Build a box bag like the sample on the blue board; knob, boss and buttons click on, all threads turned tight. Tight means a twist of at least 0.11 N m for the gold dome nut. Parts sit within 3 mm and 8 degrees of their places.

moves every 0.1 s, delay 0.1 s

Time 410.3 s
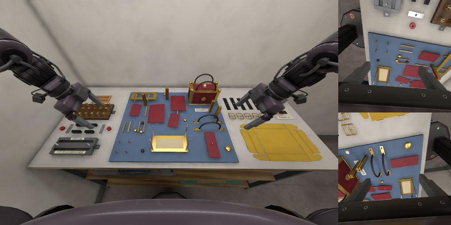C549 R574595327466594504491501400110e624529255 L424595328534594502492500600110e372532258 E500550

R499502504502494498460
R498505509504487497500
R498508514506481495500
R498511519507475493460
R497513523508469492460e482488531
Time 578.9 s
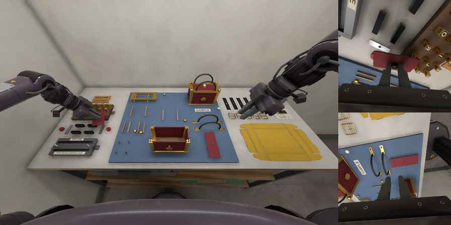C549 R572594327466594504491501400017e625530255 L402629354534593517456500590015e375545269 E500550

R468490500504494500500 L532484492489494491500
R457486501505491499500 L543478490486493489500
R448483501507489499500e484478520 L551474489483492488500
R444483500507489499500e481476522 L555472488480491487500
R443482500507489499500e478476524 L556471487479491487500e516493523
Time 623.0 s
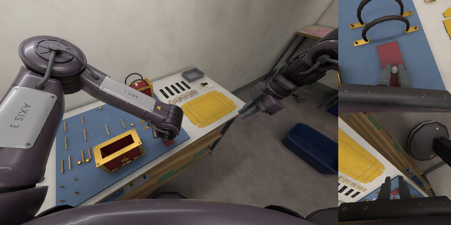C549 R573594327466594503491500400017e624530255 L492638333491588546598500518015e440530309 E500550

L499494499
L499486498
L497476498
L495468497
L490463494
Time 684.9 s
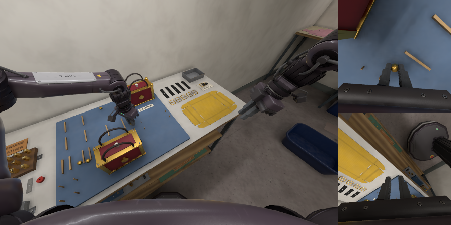C550 R573594327466594503491500400017e624530255 L446637348500600500412500547017e401535297 E500550

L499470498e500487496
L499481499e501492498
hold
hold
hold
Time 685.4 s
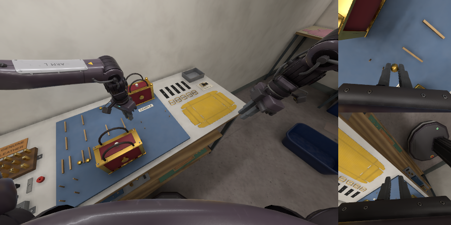C549 R573594327466594503491500400017e624530255 L446625348500600500412500547017e400528295 E500550

B500500501
B500500507
B500500520
B500500534
B500500547
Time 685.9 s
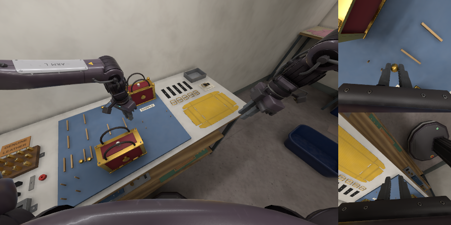C549 R573594327466594503491500400017e624530255 L446625348500600500412500548017e400528295 E500550

B501500557
B501500564
B500501569
B500501571
B501500570
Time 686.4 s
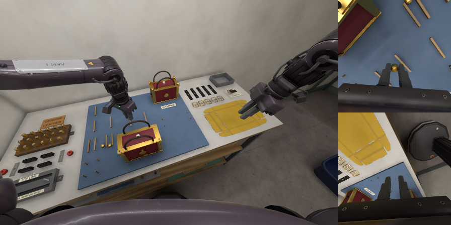C550 R573594327466594503491500400017e623530258 L446625347500600500412500547017e398528292 E500550

B501500566
B500500560
B500500551
B500500540
B500500527
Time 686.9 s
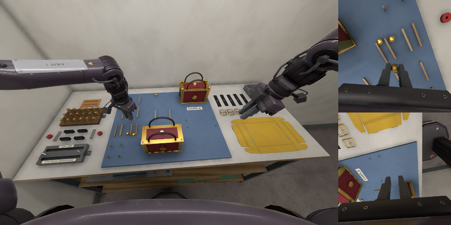C550 R573594327466594503491500400017e625530255 L446625348500600500412500547017e400528295 E500550

B500500512
hold
hold
hold
hold
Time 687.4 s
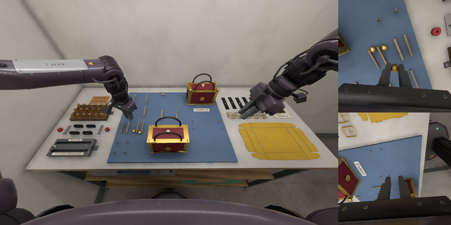C550 R573594327466594503491500400017e624530255 L446625348500600500412500548017e400528295 E500550

hold
L502497495500501500500
L505494491500502500500
L511489485500503500500
L517485477500504500500
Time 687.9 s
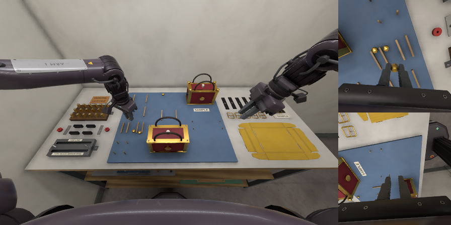C550 R573594327466594503491500400017e624530255 L447624346500600500413500549017e400528294 E500550

L523480470500506500500
L526476465500508500500
L528475462500508500500e506483496
L530475461499508500500e511474495
L530474461499508500500e513475496
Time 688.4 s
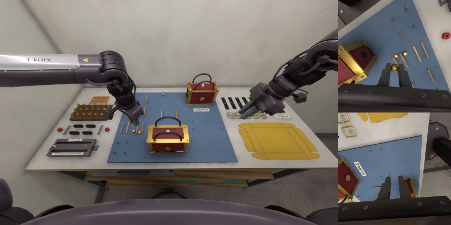C549 R573594327466594503491500400017e624530255 L460613330500600501419499559017e400521292 E500550

L530475462500508499500e512482497
L526479466500508499500e511487499
L521485471499507500500e512491502
L513497481e509497504
L506507491500502499500
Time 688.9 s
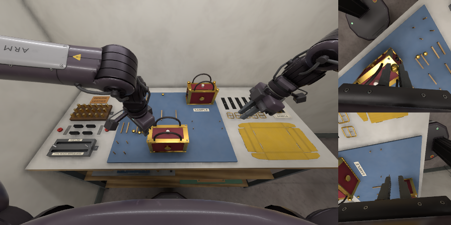C549 R573594327466594503491500400017e624530256 L476601310500600500429499571017e407511291 E500550

L501509497500501499500
L499507499
hold
hold
hold
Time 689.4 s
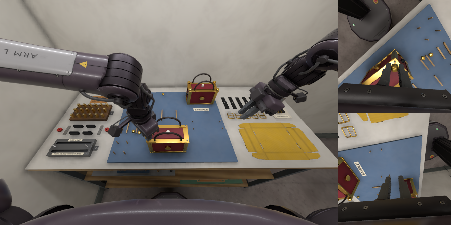C549 R573594327466594503491500400017e624530255 L477605308500600500430500571017e408512292 E500550

L499500499
hold
L499501499
L499502499
L499503499
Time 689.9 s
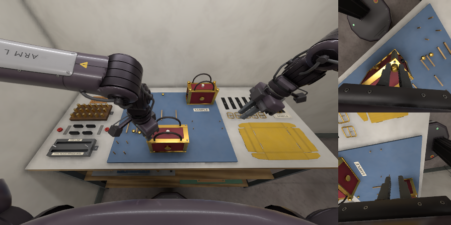C549 R573594327466594503491500400017e624530255 L477605309500600500430500571017e408513292 E500550

L499504499
L499505499
L499505499
L499505498
L499505498
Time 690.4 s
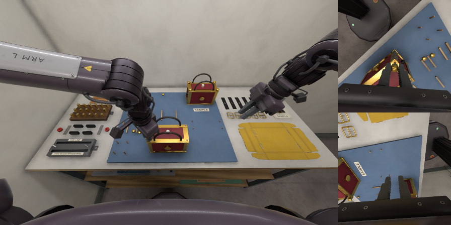C549 R573594327466594503491500400017e624530255 L477608309500600500430500571017e408514293 E500550

L499505499
L499504499
L499504499
L499505499
L499505499
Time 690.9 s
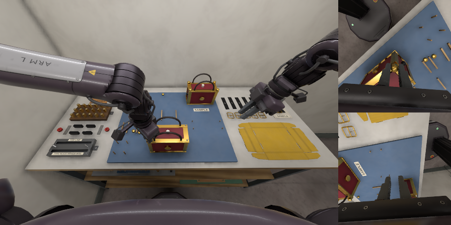C549 R573594327466594503491500400017e624530255 L477611309500600500430500571017e408516294 E500550

L499505499
L499504499
L499499499
hold
hold
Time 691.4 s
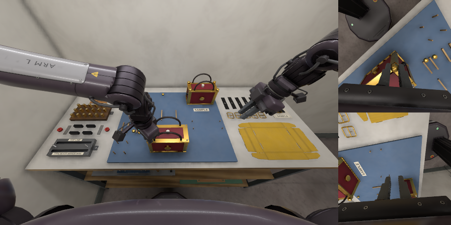C549 R573594327466594503491500400017e624530255 L477612309500600500430500571017e408516295 E500550

hold
hold
hold
L499500499500500500510
L499500499500500500507
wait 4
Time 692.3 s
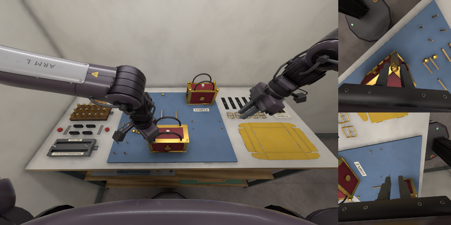C549 R573594327466594503491500400017e624530255 L477612309500600500430500571024e409516295 E500550

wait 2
L499492499
L498485500500500500504
L494483504501503497500
L489486510502507493500
L479499522505513488500
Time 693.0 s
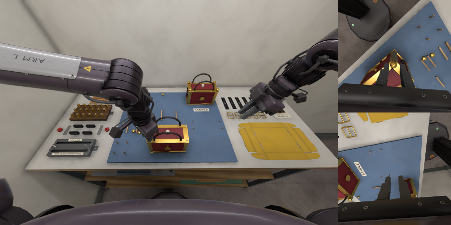C549 R573594327466594503491500400017e624530255 L476607310502600500431501573024e405515292 E500550

L471512531507518484500
L467518535509521482500e452533467
L467519535511521482500e460532466
L471522530512518485500
L477526524511514488500
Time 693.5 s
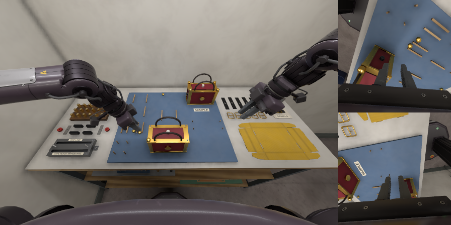C549 R573594327466594503491500400017e625530255 L460614328536593509463505593028e379532273 E500550

L487532514507508493500e491524494
L494535505503504497500e500520505
L499527501
L500517499
L500508498
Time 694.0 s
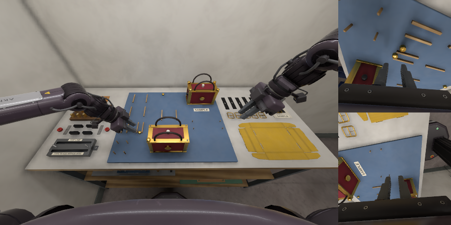C549 R573594327466594503491500400017e624530255 L455629334546588512475500597028e377540272 E500550

hold
hold
hold
L500499500
hold
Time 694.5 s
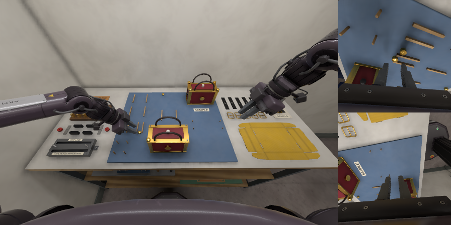C549 R573594327466594503491500400017e624530255 L455631334545588512474500597028e377541273 E500550

L501500499
L502502499
L503506500
L505511501
L507514501
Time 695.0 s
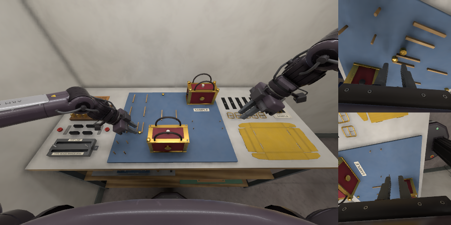C549 R573594327466594503491500400017e624530255 L456633334545588512474500597028e378541274 E500550

L508514501
L507511501
L504507501
L502504500
L500501499
